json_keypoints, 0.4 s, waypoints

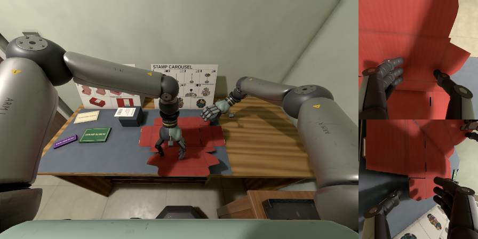R 626 -177 62, -27 71 -65, -22 61 76, 65, tips 0 -42 145, 23 41 147, 0 41 147, -23 41 147. L 382 35 104, -37 0 -93, -1 100 0, 65, tips 0 42 145, 23 -40 147, 0 -40 146, -23 -40 146. Base. Head 0 48. Camera 135 -2 609, 67 0 -75, 0 -100 0
{"right": {"points": [658.8, -262.7, 139.6, 635.5, -203.2, 29.5, 616.8, -151.2, 94.6], "thumb": [0.0, -42.4, 144.9], "index": [23.0, 40.7, 146.5], "middle": [0.0, 40.7, 146.7], "ring": [-23.0, 40.7, 147.1]}, "left": {"points": [427.1, 35.0, 215.6, 381.8, 77.2, 104.4, 382.6, -7.8, 104.3], "thumb": [0.0, 42.3, 145.0], "index": [23.0, -40.5, 146.8], "middle": [0.0, -40.4, 146.4], "ring": [-23.0, -40.4, 146.4]}, "base": [0.0, 0.0, 0.000], "head": [0.000, 0.838]}

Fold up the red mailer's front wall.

{"right": {"points": [656.9, -200.2, 138.1, 633.6, -141.1, 27.5, 614.8, -88.4, 93.3], "thumb": [0.0, -43.1, 144.9], "index": [23.0, 41.1, 146.5], "middle": [0.0, 41.0, 146.7], "ring": [-23.0, 41.0, 147.1]}, "left": {"points": [427.5, 35.9, 215.0, 381.7, 77.6, 103.9, 383.3, -7.0, 103.7], "thumb": [0.0, 42.1, 145.1], "middle": [0.0, -40.1, 146.4], "ring": [-23.0, -40.1, 146.4]}, "base": [0.1, -0.1, 0.000]}
